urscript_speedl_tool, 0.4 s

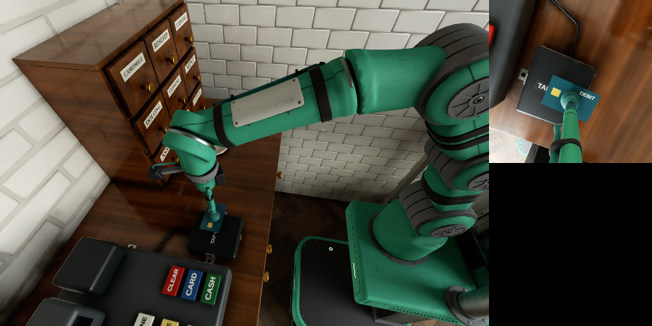R -98 574 288, 0 100 0, -36 0 93, 0. Camera 634, -2 76 65, 100 2 0

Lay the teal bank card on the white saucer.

speedl(in_tool([-0.055, 0.209, -0.049, 0.01, -0.01, 0.32]), a=5)
rq_move(255)
